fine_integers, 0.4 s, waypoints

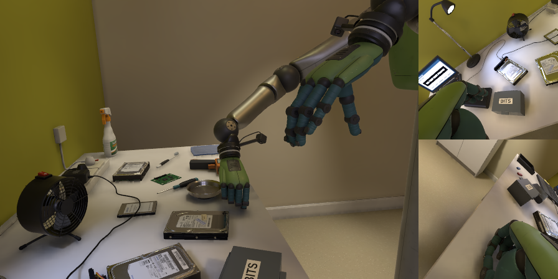R 616 -66 1, 0 -1 -100, 14 99 -1, 0, tips 18 39 106, 20 51 108, 7 43 68, -10 41 61, -21 40 55. L 586 227 268, 0 0 -100, -100 0 0, 96, tips 15 12 123, 21 -106 124, 4 -106 125, -13 -107 122, -28 -104 102. Camera 878 607 373, -25 -94 -24, -96 27 -4
61569,-6645,80,2252,31313,-126,0,1789,3935,10570,1974,5087,10770,681,4350,6822,-978,4114,6054,-2110,4046,5481,58596,22691,26803,22217,-22210,-1,9600,1501,1194,12310,2112,-10562,12425,400,-10616,12531,-1257,-10692,12153,-2816,-10435,10223

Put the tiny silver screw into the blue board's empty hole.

61556,-6688,-136,2277,31304,-147,0,1824,4124,10491,2006,4854,10631,678,4352,6815,-986,4124,6033,-2075,4048,5475,58591,22679,26807,22216,-22208,5,9600,1501,1194,12310,2112,-10562,12425,400,-10616,12531,-1257,-10692,12153,-2816,-10435,10223
